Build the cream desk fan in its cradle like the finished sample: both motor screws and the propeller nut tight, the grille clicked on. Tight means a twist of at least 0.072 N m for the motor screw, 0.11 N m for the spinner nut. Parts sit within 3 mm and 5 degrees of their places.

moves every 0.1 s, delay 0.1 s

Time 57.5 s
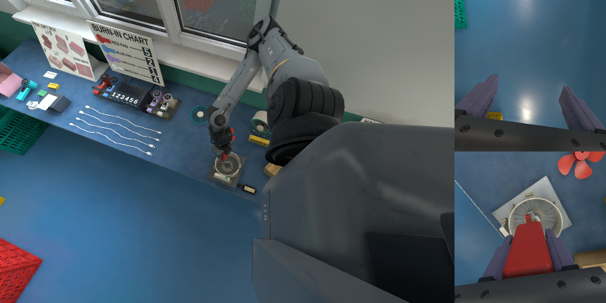C568 R492703327499600502568500573046e528589378 L450706151488599503550504586094e517616106 E414569

hold
R500501500
R500503500
R500505500
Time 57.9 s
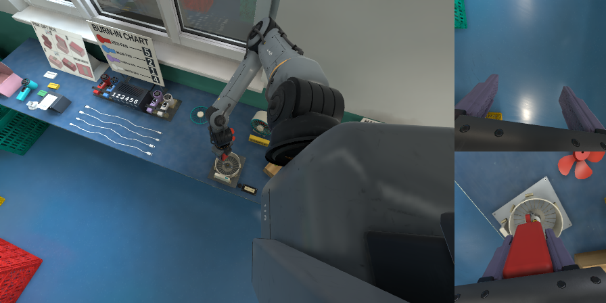C568 R492703327499600502568500573046e528590378 L450706151487599503550504586094e517616106 E414569

R500506500
R500506500
R500505500
R500505500
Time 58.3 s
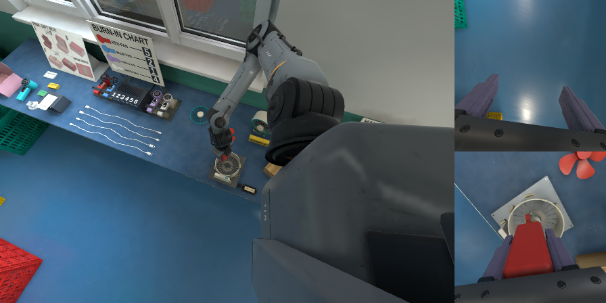C568 R492706327499600502568500573046e528592377 L450706151488599503550504586094e517616106 E414569

R500505501
R500505501
R500505500500500501500
hold
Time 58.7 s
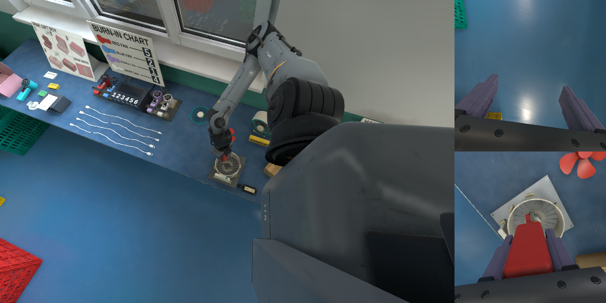C568 R492706327499600501568500573046e528592377 L450706151488599503550503586094e517616106 E414569

R500506500
hold
hold
hold
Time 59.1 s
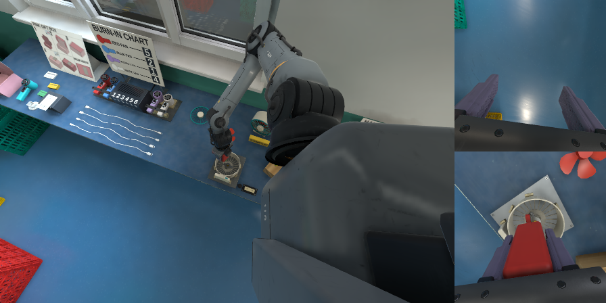C568 R492706327499600501568500573046e528592377 L450706151488599503550503586094e517616106 E414569

hold
hold
hold
hold
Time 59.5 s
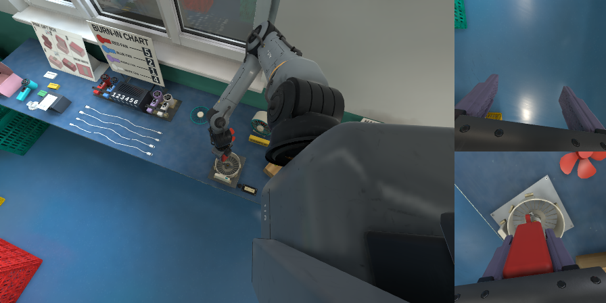C568 R492707327499600501568500573046e528592377 L450706151487599503550503586094e517616106 E414569

R500505500
hold
R500505500
hold
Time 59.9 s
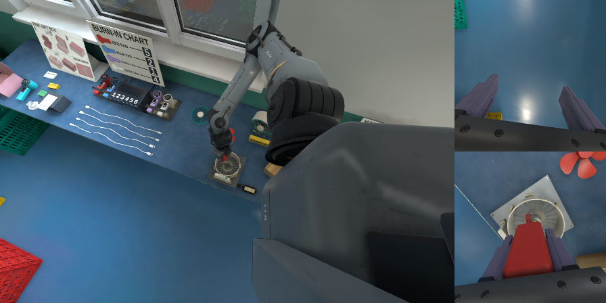C568 R492707327499600501568500573046e528592377 L450706151487599503550504586094e517616106 E414569

R500505500
hold
R500505500
hold
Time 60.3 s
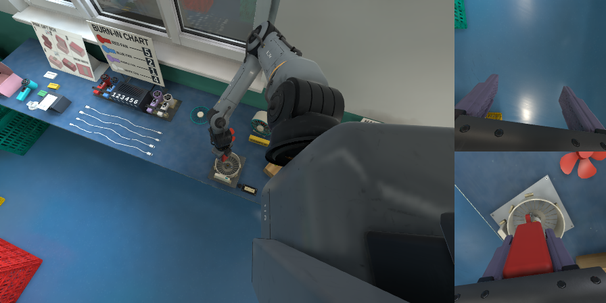C568 R492707327499600501568500573046e528592377 L450706151487599503550504586094e517616106 E414569

hold
R500505500
hold
hold
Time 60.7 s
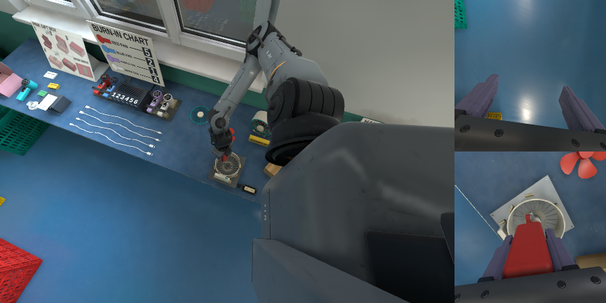C568 R492707327499600501567500574046e528592377 L450706151487599503550504586094e517616106 E414569

hold
hold
hold
hold
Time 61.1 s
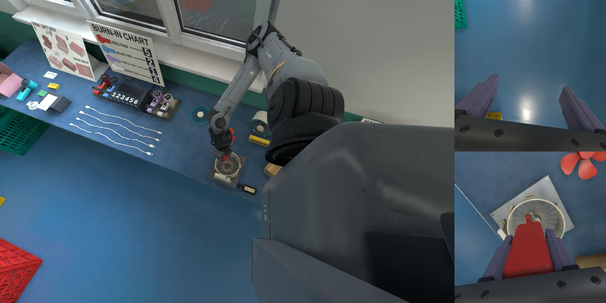C568 R492707327499600501567500574046e528592377 L450706151487599503550504586094e517616106 E414569

R500505500
hold
R500506500
hold
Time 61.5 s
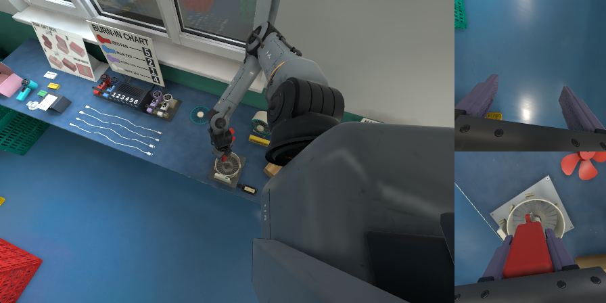C568 R492707327499600501566500575046e528592377 L450706151487599503550503586094e517616106 E414569

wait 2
R500504500500499501500
R500502500500495501500
R500500499500494500500
R500497499501495500500
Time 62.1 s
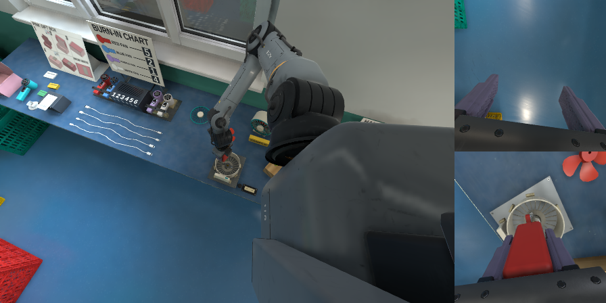C568 R492707327499600501562500578046e528592377 L450706151488599503550504586094e517616106 E414569

R500494500
R500492501500499500500
R500493501
R500493500
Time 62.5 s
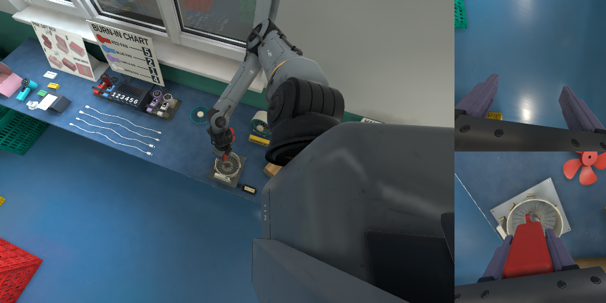C568 R492705327498600501560500580046e528590378 L450706151487599503550504586094e517616106 E414569

R500487500
R500480500
R502475501
R509473502
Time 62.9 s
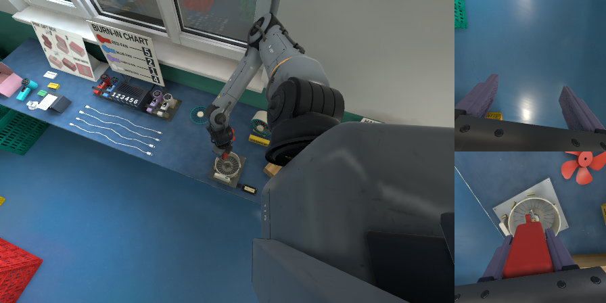C568 R493697327498600501560500580046e529585379 L450706151487599503550504586094e517616106 E414569

R529477504500501500500
R548483506500503500500
R558487507499503500500
R559488506499502500500
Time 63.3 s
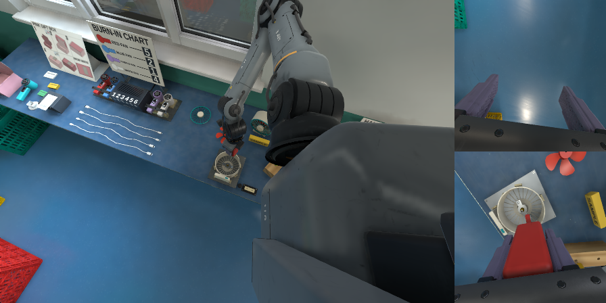C568 R511689329498600501563500578046e535568382 L450706151488599503550503586094e517616106 E414569

R559489507500502500500
R559490507500502500500
R560492507500502500500
R559494508500502500500
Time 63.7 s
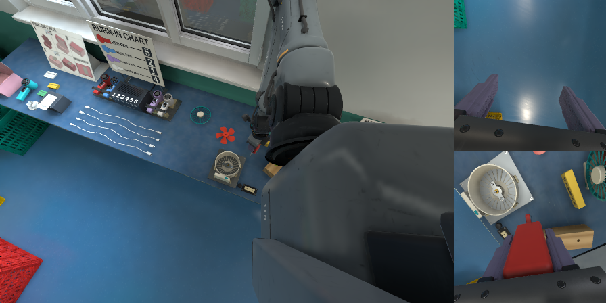C568 R537685332498600501565500576046e537554381 L450706151488599503550503586094e517616106 E414569

R559496508500503500500
R559500508
R559506508500502500500
R557511507500503500500
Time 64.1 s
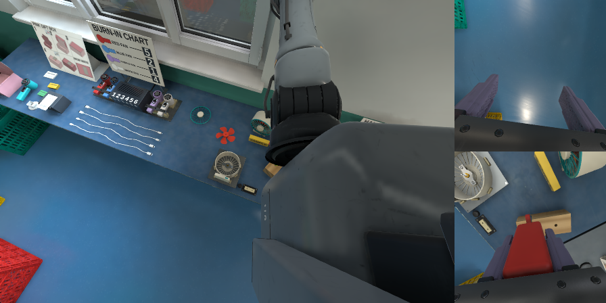C568 R563685336498600501567501574046e539560381 L450706151488599503550503586094e517616106 E414569

R547516505
R537519504501502500500
R524518503
R515514502500501499500
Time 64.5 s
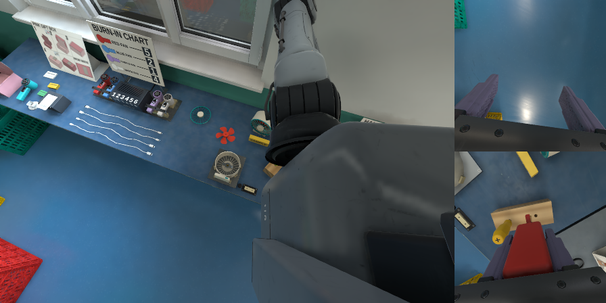C568 R580693338498600501570501572046e545574380 L450706151488599503550504586094e517616106 E414569

R506507501
hold
hold
R500499501
R501500501
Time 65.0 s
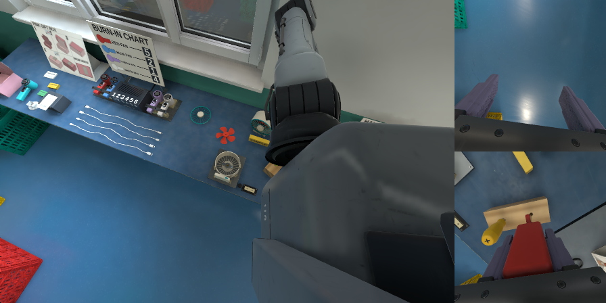C568 R581695338499600501570500571046e545576380 L450706151487599503550504586094e517616106 E414569

hold
R501502500
R501504500
R500505500
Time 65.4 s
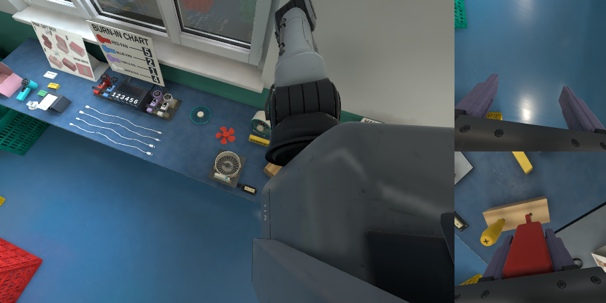C568 R582696338499600501570500572046e546577380 L450706151487599503550504586094e517616106 E414569

R500504500501500500500
R500504501
R500505500
R500505500
